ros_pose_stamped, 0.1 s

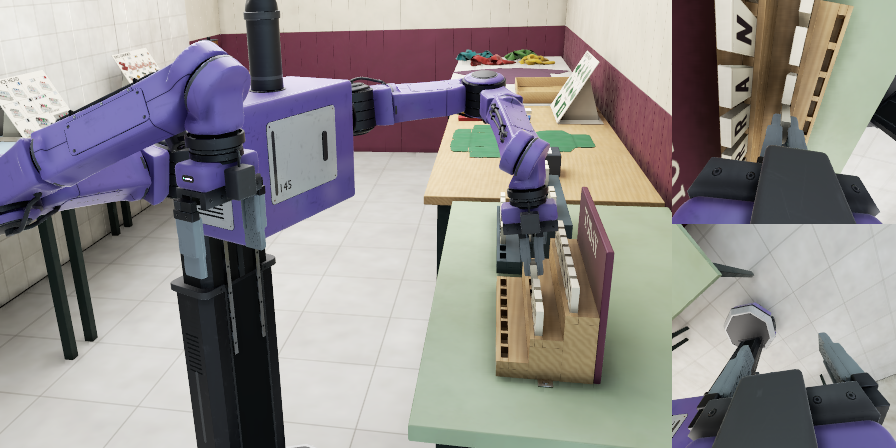R 328 -408 330, 0 0 -100, 0 -100 0, 94. L 511 178 129, 14 -1 -99, -91 -39 -13, 11. Base. Camera 908 -958 648, -56 75 -34, 81 58 -4
right_pose: {position: {x: 0.3276, y: -0.4079, z: 0.3302}, orientation: {x: -1.000, y: 0.000, z: 0.000, w: 0.000}}
right_gripper: {position: 0.0940}
left_pose: {position: {x: 0.5112, y: 0.1776, z: 0.1286}, orientation: {x: -0.832, y: 0.549, z: -0.063, w: 0.035}}
left_gripper: {position: 0.0108}
base: {forward: 0.0000, left: 0.0000, turn_left: 0.000}

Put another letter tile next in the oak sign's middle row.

right_pose: {position: {x: 0.3276, y: -0.4078, z: 0.3302}, orientation: {x: -1.000, y: 0.000, z: 0.000, w: 0.000}}
left_pose: {position: {x: 0.5091, y: 0.1782, z: 0.1235}, orientation: {x: -0.832, y: 0.549, z: -0.063, w: 0.035}}
left_gripper: {position: 0.0000}
base: {forward: 0.0000, left: -0.0001, turn_left: 0.000}
